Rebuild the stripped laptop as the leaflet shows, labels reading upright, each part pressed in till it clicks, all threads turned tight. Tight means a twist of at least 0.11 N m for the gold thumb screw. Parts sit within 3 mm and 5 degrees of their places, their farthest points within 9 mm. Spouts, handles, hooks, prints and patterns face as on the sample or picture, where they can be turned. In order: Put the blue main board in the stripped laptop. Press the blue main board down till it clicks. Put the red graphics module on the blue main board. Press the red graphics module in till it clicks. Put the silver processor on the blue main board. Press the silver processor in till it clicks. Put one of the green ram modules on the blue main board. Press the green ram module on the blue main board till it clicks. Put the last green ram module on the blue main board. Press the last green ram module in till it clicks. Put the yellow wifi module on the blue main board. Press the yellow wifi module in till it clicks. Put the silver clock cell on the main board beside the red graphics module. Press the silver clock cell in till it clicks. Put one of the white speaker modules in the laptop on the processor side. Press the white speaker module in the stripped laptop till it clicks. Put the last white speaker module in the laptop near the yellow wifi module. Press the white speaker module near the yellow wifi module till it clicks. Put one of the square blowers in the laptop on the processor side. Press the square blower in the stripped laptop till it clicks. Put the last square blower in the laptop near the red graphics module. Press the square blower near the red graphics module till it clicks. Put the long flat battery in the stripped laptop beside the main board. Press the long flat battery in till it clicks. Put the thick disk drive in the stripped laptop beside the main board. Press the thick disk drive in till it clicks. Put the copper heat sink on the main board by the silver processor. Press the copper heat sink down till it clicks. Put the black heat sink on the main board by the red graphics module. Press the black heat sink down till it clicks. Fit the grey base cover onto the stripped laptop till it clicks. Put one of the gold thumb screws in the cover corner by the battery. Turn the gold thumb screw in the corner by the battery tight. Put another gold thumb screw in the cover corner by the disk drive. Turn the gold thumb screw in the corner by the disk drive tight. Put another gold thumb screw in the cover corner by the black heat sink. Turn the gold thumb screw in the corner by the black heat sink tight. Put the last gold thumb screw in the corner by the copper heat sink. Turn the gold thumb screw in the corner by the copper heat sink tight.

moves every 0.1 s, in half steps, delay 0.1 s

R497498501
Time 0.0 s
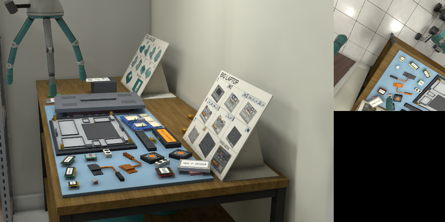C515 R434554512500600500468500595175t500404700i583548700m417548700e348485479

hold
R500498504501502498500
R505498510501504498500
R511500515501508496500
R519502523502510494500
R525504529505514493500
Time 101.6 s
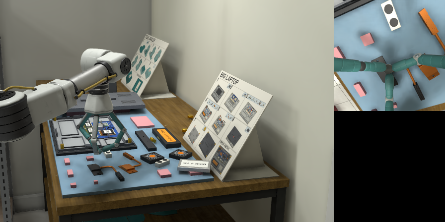C515 R451627586500600499585499447012t500487667i511506667m489506667e413571509

R494496624501460498500
R492498624500460500500
R494498624500458500500
R493498626502458501500
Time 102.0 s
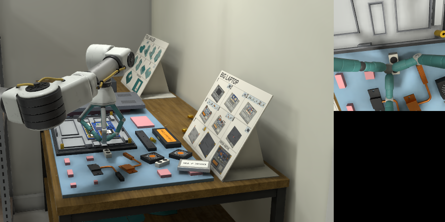C515 R451627609500600499595500470012t500487667i510506667m489506667e427569525

R491498626503458499500t500503498m502497498
R492498624503460499500e544496606
R492498624501460498500e539492610
R495498623501460498500
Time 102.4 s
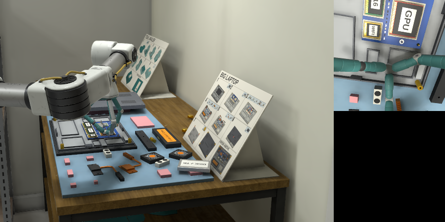C515 R450627632500600500600500496012t500487667i510506667m489506667e438569545

R493498616501460498500
R493498605501464498500
R493496588502472501500
R496496571502480501500
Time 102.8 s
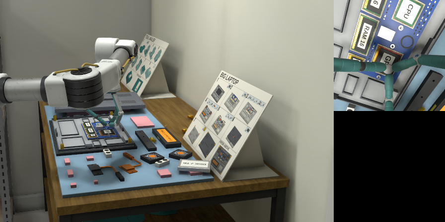C515 R450627653500600500598500521012t500487667i510506667m489506667e443567566

R495498550
R496500533501496498500
R498500516
R499498508i498497498
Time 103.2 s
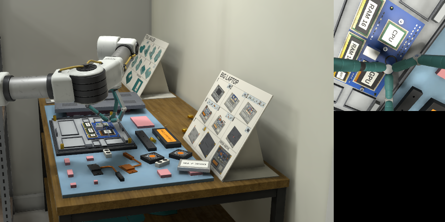C515 R449627663500600500596500529012t500487667i510506667m489506667e444567575

hold
hold
hold
R498506499497500497500
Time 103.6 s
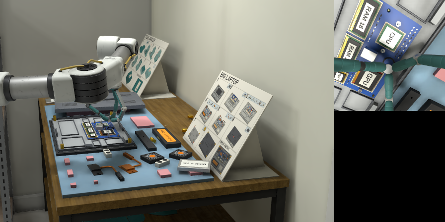C515 R449627664500600500596500529012t500487667i510506667m489506666e444567576

R498514499494500493500
R497520501492498493500
R499520502493498495500
R499518502495500496500
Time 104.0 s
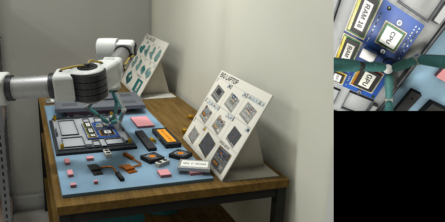C515 R450629664503600497595498530012t500487667i510506667m489506666e445567578

R499516502
R497510501
Rt500503499i499498499m502498499
Rt500501500i500499500m501499500
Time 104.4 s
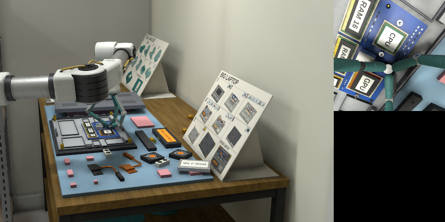C515 R450633664505600495595497530012t500487667i510506667m489506666e445568579

R497500501t500499500i501500500m499500500
Rt500498500i501501500m499501500
Rt500497500i502502500m498501500
Rt500495500i505504500m496503500
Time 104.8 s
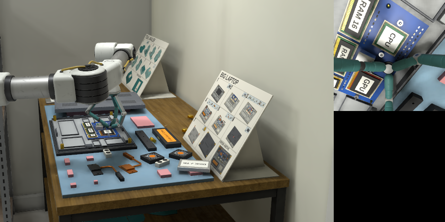C515 R450633664505600495595497530014t500486667i511506667m488506667e445569579

hold
Ri503502501
Rt500498501m499501501
hold
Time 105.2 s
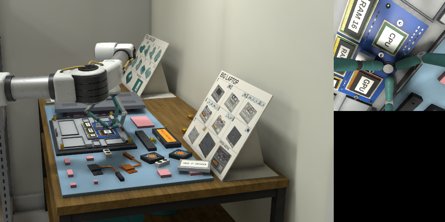C515 R450633664505600495595497530024t500482667i516509668m484509668e445569579

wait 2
R496490500t500500501i498499499m502499499
R497484501500500500500t500505498i492496496m508496496
R504482501505500504500t500512494i486492492m514492492
R512488503509500510500t500515491i483490490m517490490
R516498504t500496503i506503504m494503504
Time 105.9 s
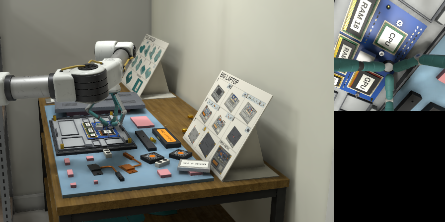C515 R450631664504600496595497530009t500488664i508505663m492505663e445568579

R515504506
R508506507
R502508505
R499514502
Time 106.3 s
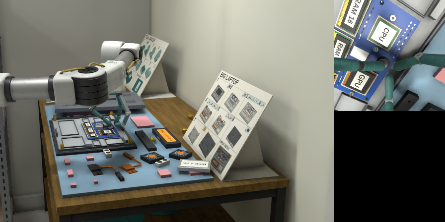C515 R453632665500600499596500530019t500484667i514508667m486507667e445570577

R497520501
R498526499
R498532499
R502530501500500500500t500498503
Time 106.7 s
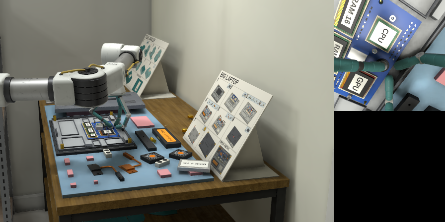C515 R453634665500600500595500530019t500486665i514508667m486507667e445571577

R504526501t500496506
R504512501t500495507i500500501m500501501
R504498501t500494508
R504496501t500494509
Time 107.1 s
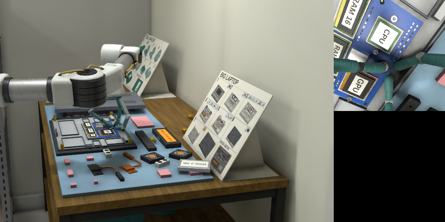C515 R452634665500600500595500530018t500487663i514508667m486507667e445571577

Rt500494508m500502501
R497504501
Rt500495504m500500499
Rm500499500
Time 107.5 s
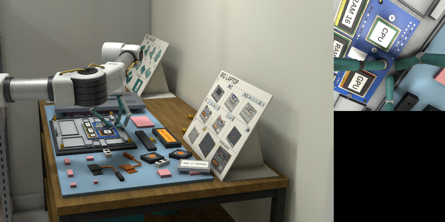C515 R453633665500600500595500530020t500484669i514508668m486509668e445571577

R497506501t500493503i501501500m499500500
R497498501t500489503i505503500m495502500
R496486500t500488502
R496462500t500489502
R496440500t500497499m499501500
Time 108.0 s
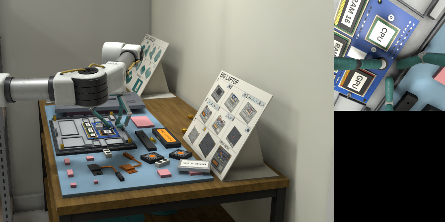C515 R453632665499600500595501530032t500476671i518511668m482510668e445570578

R497426501t500504497
R496428499t500506497
R498440499t500505498
R497458501
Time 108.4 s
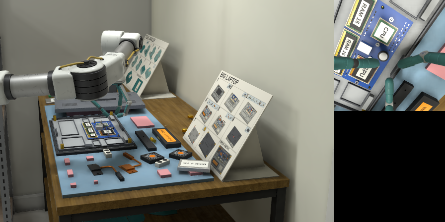C515 R453621665500600500595500530033t500476668i519511668m481511668e444564578

R497478501
hold
hold
hold
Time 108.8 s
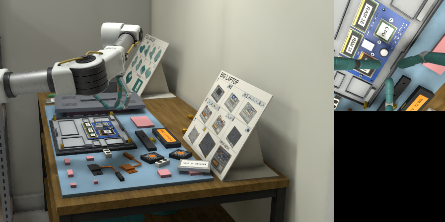C515 R453616665500600500595500530032t500478668i519511668m481511668e444562579

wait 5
Rt500497504i502501504m498501504
Rt500481518i515508518m485509518
Rt500454530i538522530m462522530
Rt500439525i547527526m452528526
Rt500452511i540523512m460523512
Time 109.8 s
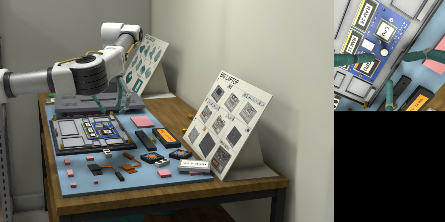C515 R453616665500600500595500530076t500454689i538522688m462522688e444562579

Ri526515501m474515501
Rt500491499
hold
Rt500498500
